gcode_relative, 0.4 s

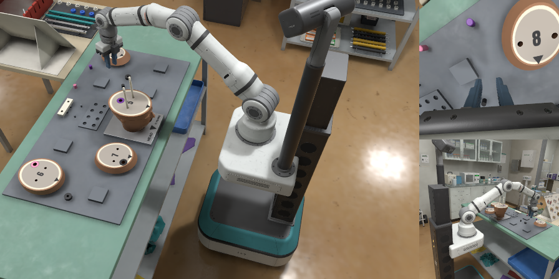R 737 -139 82, 4 9 -99, -38 -92 -10, 25. Base. Camera 4 1051 1293, 14 -59 -79, -96 -26 3

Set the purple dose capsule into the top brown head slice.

G91 G1 X13.7 Y-9.3 Z-4.3 A-4.3 B1.8 C0.0 S25.5
